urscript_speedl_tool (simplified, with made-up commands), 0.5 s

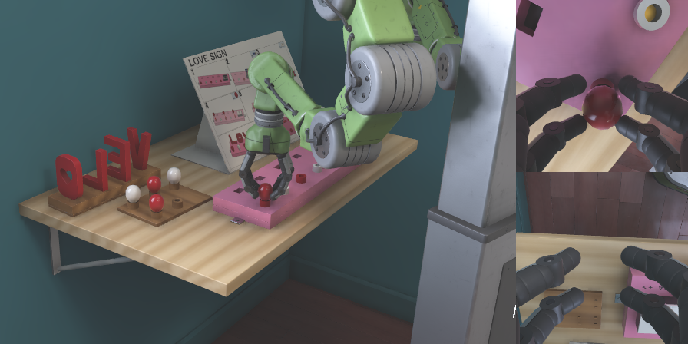R 404 558 1798, 0 100 0, -48 0 -88, 30, tips 18 -23 146, 18 23 147, -18 23 146, -18 -23 147. L 41 661 1432, 0 100 0, 100 0 -10, 24, tips 19 20 147, 18 -20 146, -18 -20 146, -18 20 147. Base. Camera 732, 2 40 92, 100 -4 0

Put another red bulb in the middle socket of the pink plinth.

right: speedl(in_tool([0.000, 0.000, 0.000, 0.00, 0.00, 0.00]), a=5)
right: rq_move(195)
right: set_thumb([0.000, 0.000, 0.000])
right: set_index([0.000, 0.000, 0.000])
right: set_middle([0.000, 0.000, 0.000])
right: set_ring([0.000, 0.000, 0.000])
left: speedl(in_tool([-0.001, -0.002, -0.096, 0.00, 0.00, -0.54]), a=5)
left: rq_move(203)
left: set_thumb([0.000, 0.000, 0.000])
left: set_index([0.000, 0.000, 0.000])
left: set_middle([0.000, -0.002, 0.000])
left: set_ring([0.000, 0.000, 0.000])
set_base([0.000, 0.000, 0.000])
